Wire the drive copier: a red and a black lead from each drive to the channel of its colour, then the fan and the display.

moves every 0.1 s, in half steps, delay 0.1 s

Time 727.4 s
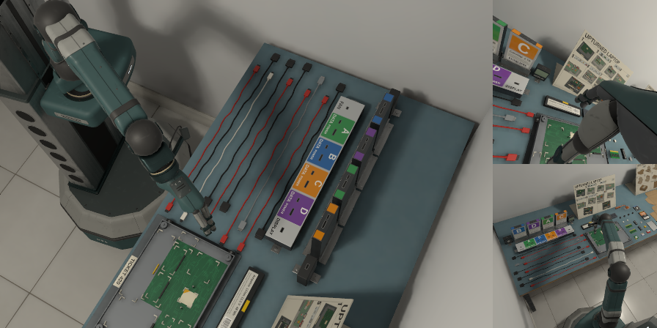C563 R448802371500600500560500420096t515488623i521606624m504606625e375739462

hold
Rm500498500
Ri498500500m500481499
Ri496500500m500456485
Ri495500500m501444462
Ri496500500m502456456
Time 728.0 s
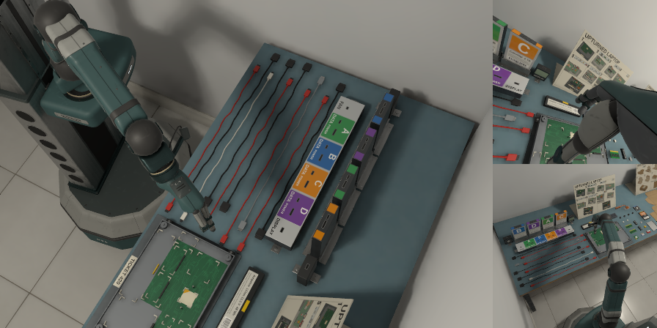C563 R448802371500600500560500420081t515488623i518606624m504564611e375739462

Rm502480467
Rm501495485
Rm501498493
Rm500500495
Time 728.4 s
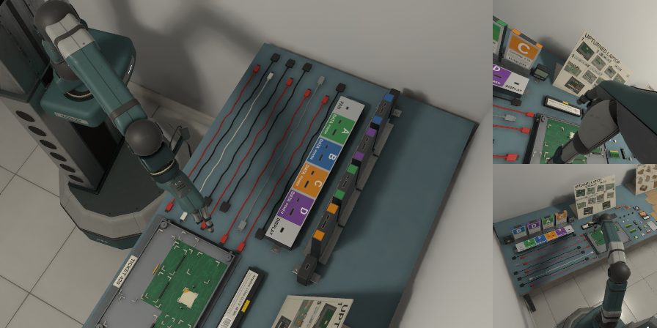C563 R448802371500600500560500420071t515488623i516605624m506544578e375739462

R500498500
R500492500e500492500
R500482500e500482500
R500472500e500472500
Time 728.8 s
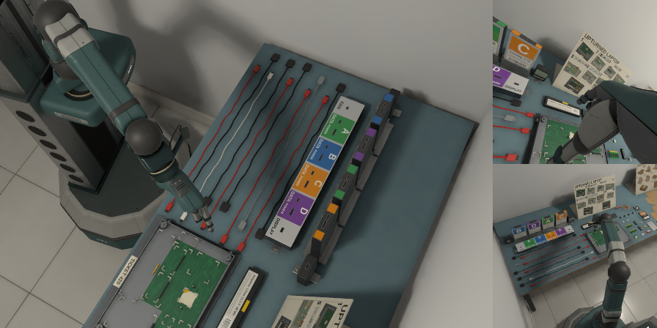C563 R448800371500600500560500420072t515488623i516605624m506544574e375738462

R500466500e500464500
R500458500e500458500
R500452500e500456500
R500448500e500456500
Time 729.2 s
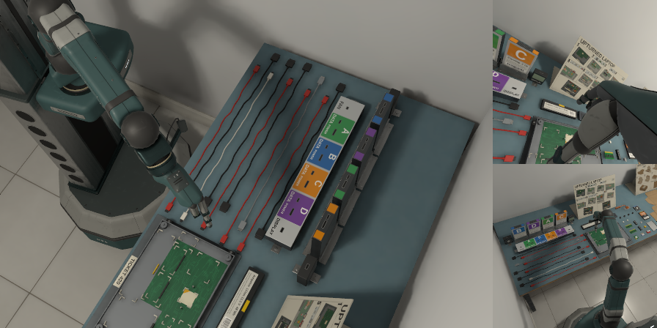C563 R448791371500600500560500420072t515488623i516605624m506544574e375729462

R500450500e500456500
R500454500e500456500
R500456500e500456500
R500458500e500456500
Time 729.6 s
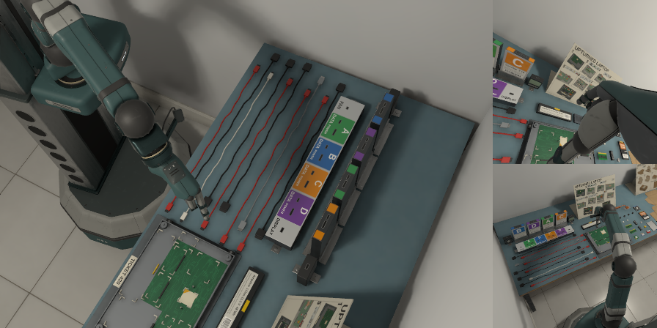C563 R448780371500600500560500420072t515488623i516605624m506544574e375720462

R500456500e500456500
R500456500e500456500
R500458500e500456500
R500458500e500456500
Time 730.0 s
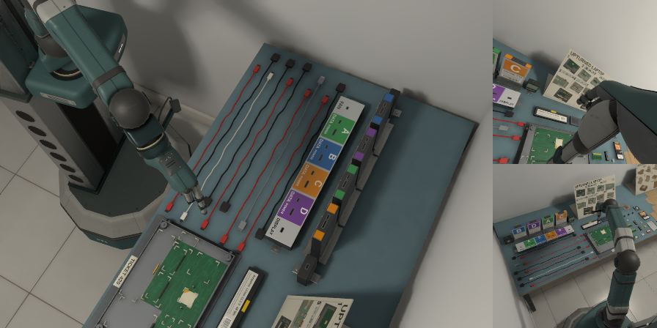C563 R448771371500600500560500420072t515488623i516605624m506544574e375710462

R500456500e500456500
R498458501e500456500
R498456501e500456500
R500454500e500458500
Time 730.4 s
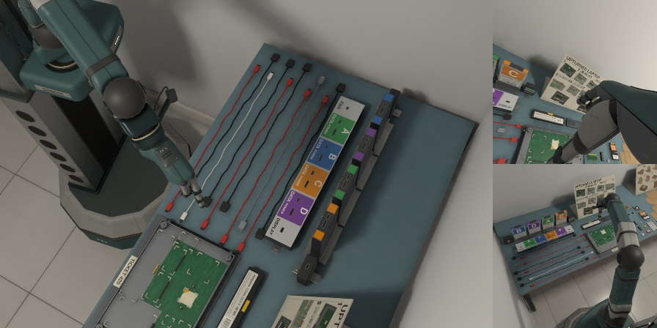C563 R448762371500600500560500420072t515488623i516605624m506544574e375701462

R500458500e500458500
R500460500e500458500
R500458500e500458500
R500460500e500458500
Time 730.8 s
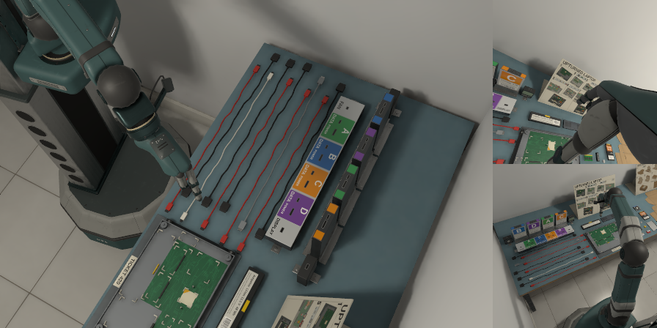C563 R448753371500600500560500420072t515488623i516605624m506544574e375692462

R500458500e500458500
R500458500e500458500
R500458500e500458500
R500458500e500458500
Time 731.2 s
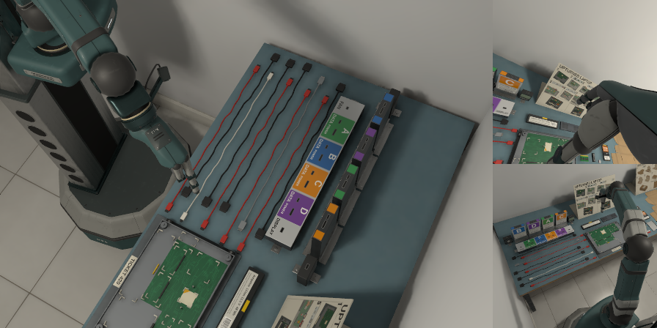C563 R448744371500600500560500420072t515488623i516605624m506544574e375683462

R500458500e500458500
R500460500e500458500
R500462500e500458500
R500466500e502458499
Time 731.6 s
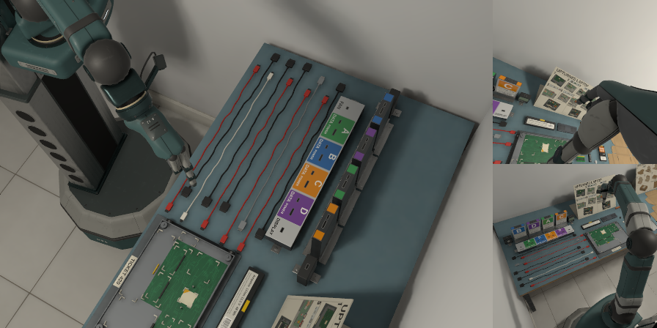C563 R448735371500600500560500420072t515488623i516605624m506544574e375674462

R500474500e502464499
R500482500e500476500
hold
hold
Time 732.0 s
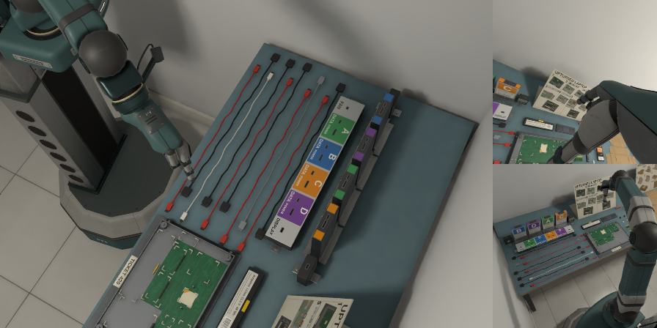C563 R448731371500600500560500420072t515488623i516605624m506544574e375668462

hold
hold
hold
R510544494501504497500t500509501i500486501
R520588487500508493500t500512501i500483499
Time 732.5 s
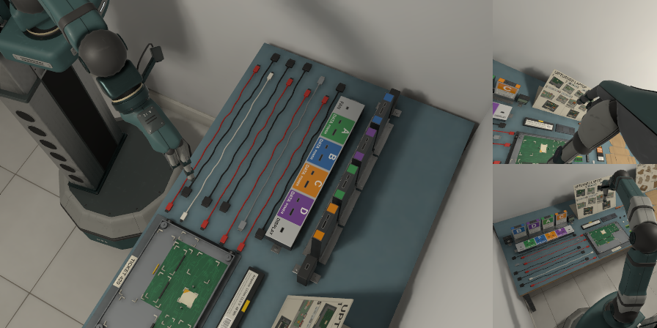C563 R449734371501600500559500419069t515489623i516602625m506544574e376669461

R522612486501508490500t500514501i500485497
R518612491501508490500t500511497i500486484
R512610500501508490500t500511491i500488484
R509610504501508490500t501513483i501490487
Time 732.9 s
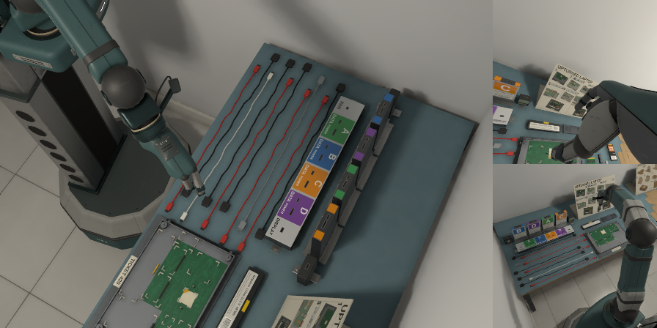C563 R453758369508600501554497416040t515506622i516579612m506544574e380674456

R505610509501510490500i501491495
R503610512501510490500t501511490i501496499
R497610518501508490500t500508497
R494608525501508490500t500507498i501494498m500500499
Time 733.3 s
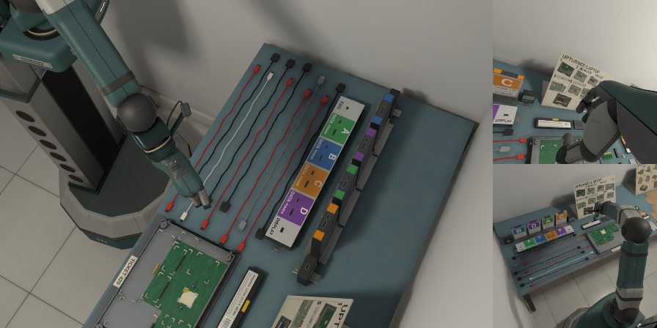C563 R454782371515599501548494412023t517519607i517572607m506544574e385679450

R488608531503510489500t500501499i500498500m500499500
R484604535503510489500t500502499
R478602541503510489500
R475598548503510489500t500507498i501492497m500500499
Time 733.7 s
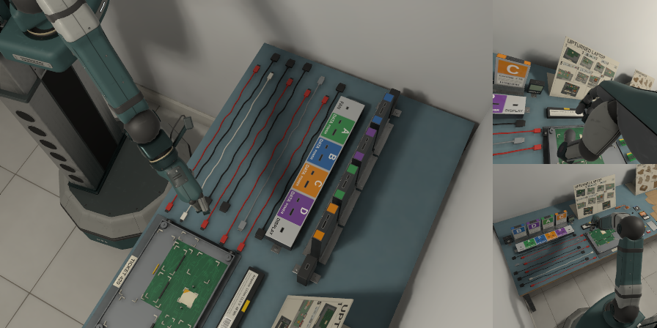C563 R451804379523597502540492409018t517523606i517570607m506543574e390686445

R471594553502510487500t500501500i500500501m500501500
R467590558502510487500i500501501
R461584563502510487500
R457578568503510489500
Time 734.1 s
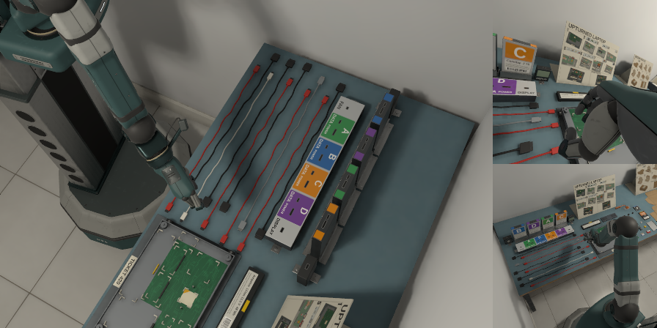C563 R444824391532595501533490406017t517524606i517569608m506544574e395695440

R452570574504510488500
R448564579503510486500
R444554581503510486500
R445542578503510486500
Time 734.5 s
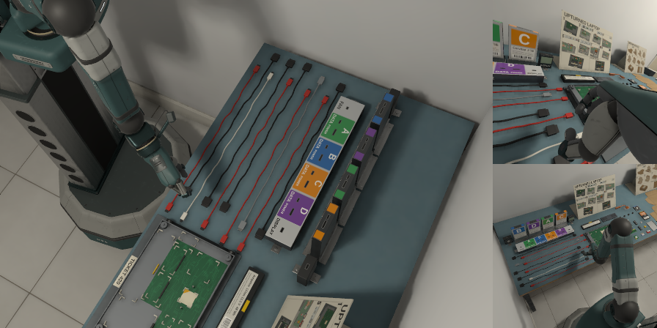C563 R433837407541591501525490404018t517524606i517570608m506544574e400705435

R466522551
R488508519501502497500
hold
hold
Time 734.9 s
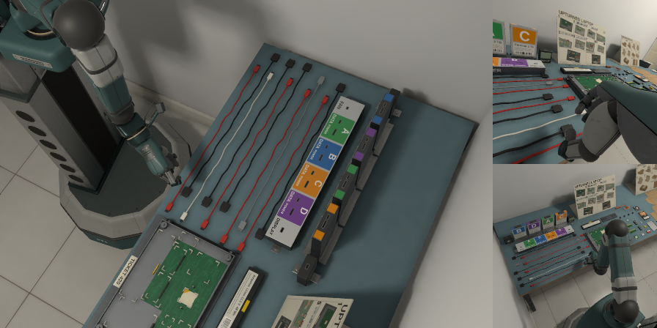C563 R429840414545589500522489403018t517524606i517570608m506544574e402710434

hold
hold
B503500500
B512500500
B525500500
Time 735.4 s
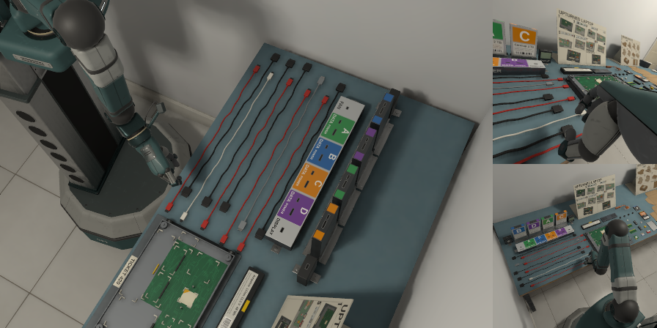C563 R430840413545589500522489403018t517524606i517570608m506544574e403710433

B538500500
B549500500
B557500500
B562500500
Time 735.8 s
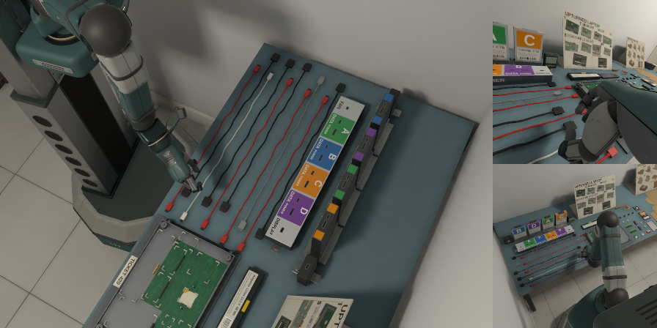C563 R449840407545589500522489403018t517524606i517570608m506544574e422710427

B564500500
B563500499
B559500499
B552500500
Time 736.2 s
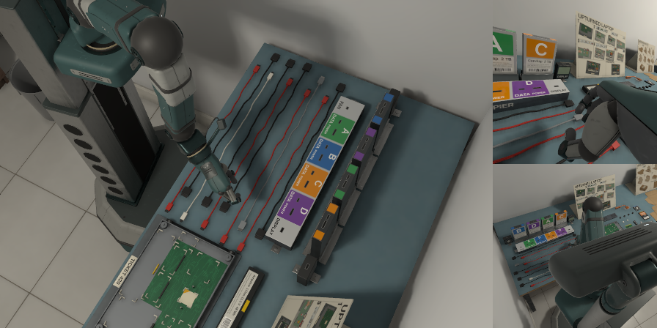C563 R475840398545589500522490403018t517524606i517570608m506544574e447710418

B543500500
B532500500
B519500500
B506500502
